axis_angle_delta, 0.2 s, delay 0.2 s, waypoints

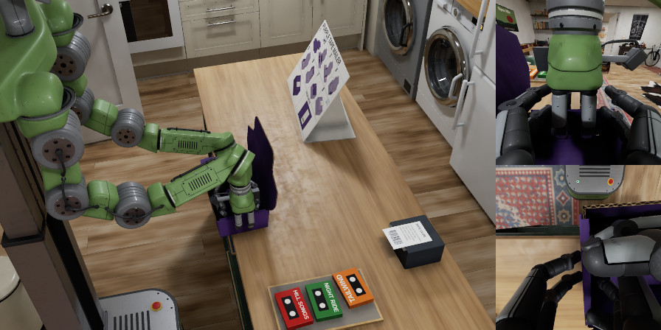R 498 -116 910, -1 0 -100, -2 100 0, 3, tips 18 0 143, 18 19 144, -18 20 144, -18 1 144. L 492 -97 969, 2 -99 -17, -100 -2 1, 78, tips 19 47 147, 18 -47 147, -18 -49 147, -18 43 146. Base. Camera 367 -1218 2112, 11 75 -66, 98 -19 -5

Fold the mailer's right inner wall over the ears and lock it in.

right position: 0.0 0.0 0.1; gripper: 0.0; thumb: 0.0 2.1 -1.4; index: 0.0 -3.2 -1.7; middle: 0.0 -3.4 -1.9; ring: 0.0 3.2 -2.6
left position: -0.3 6.7 0.6; rotation: -0.16 0.98 -0.12 0.4; gripper: 4.8; thumb: 0.0 -1.7 0.0; index: 0.0 1.6 0.0; middle: 0.0 1.5 0.0; ring: 0.0 -1.8 0.0
base: 0.0 0.0 0.0
